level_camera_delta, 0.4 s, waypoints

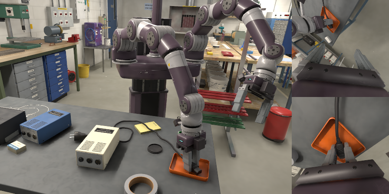R 180 486 602, 9 99 -13, 82 0 57, 27. L 359 301 644, -36 85 -38, 90 42 9, 94. Base. Camera 505, 2 37 93, 100 -4 0

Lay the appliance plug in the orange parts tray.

R501500500499500500525 B500500500
